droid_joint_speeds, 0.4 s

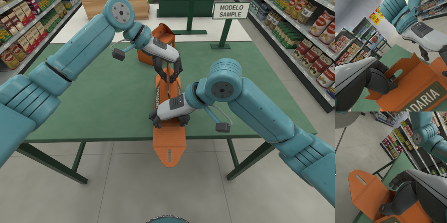R joints 55 21 -47 117 60 -85 -24, 438 -9 65, 18 0 -98, -1 100 0, 57, tips 15 11 124, 21 83 126, 4 83 125. L joints 81 14 -53 71 88 -79 -42, 571 -4 132, 0 -10 -99, -1 99 -10, 0, tips 16 -41 123, 22 -54 124, 4 -55 124. Torso joints 221. Base. Head 0 53. Camera 180 0 466, 61 0 -79, 0 -100 0

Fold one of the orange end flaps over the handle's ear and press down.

[-0.20, 0.06, -0.11, -0.11, -0.18, 0.26, -0.19, 0.41, 0.000, 0.000, 0.000, 0.000, 0.000, 0.000, 0.000, 0.000, 0.000, -0.01, 0.00, 0.00, 0.00, 0.00, 0.01, -0.01, 1.00, 0.000, 0.000, 0.000, 0.000, 0.000, 0.000, 0.000, 0.000, 0.000, 0.000, 0.000, 0.000, 0.000, 0.00, 0.00]
